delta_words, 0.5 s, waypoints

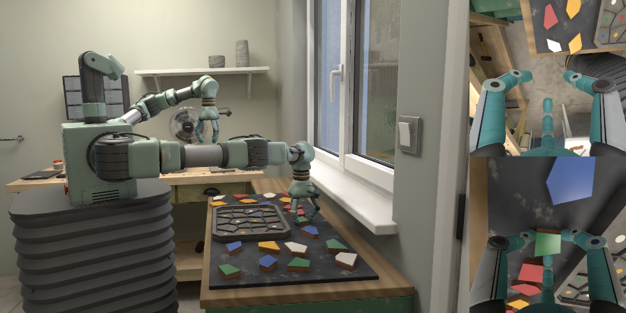R 225 427 1167, 0 100 0, -99 0 12, 43, tips 0 -28 146, 26 16 146, -25 15 146. L -116 165 1520, 0 100 0, 47 0 -88, 59, tips 0 38 147, 32 -19 146, -32 -18 146. Base. Camera 456, -1 16 99, 100 4 0

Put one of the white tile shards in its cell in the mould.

R left 24 up 42 away 12 close 15t500511496i486491494m513492494 L right 7 down 67 near 6 ccw 8 close 3t500499500i499501500m501500500 B500500500
